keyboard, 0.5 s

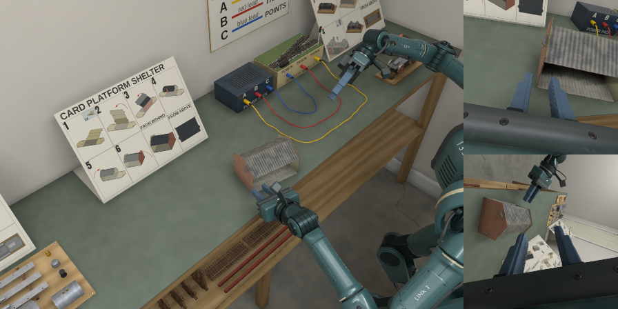R 283 774 1010, -63 44 -64, 0 -82 -57, 40. L 63 976 815, -48 34 81, 86 1 50, 25. Base. Camera 1894, -1 71 70, 100 2 0

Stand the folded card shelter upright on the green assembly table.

L> d16 r12 s27 z15
